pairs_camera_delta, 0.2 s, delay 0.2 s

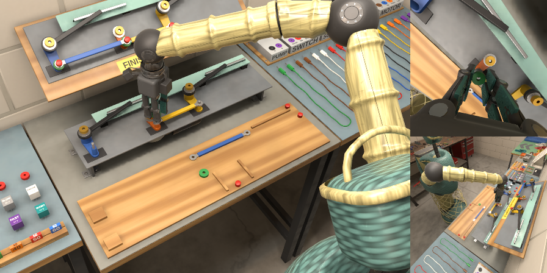R -142 -76 1352, -3 66 75, 46 -66 59, 25. Camera 1120, 3 -66 -75

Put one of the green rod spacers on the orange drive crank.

position x=-1 y=+6 z=+7 grip=-25
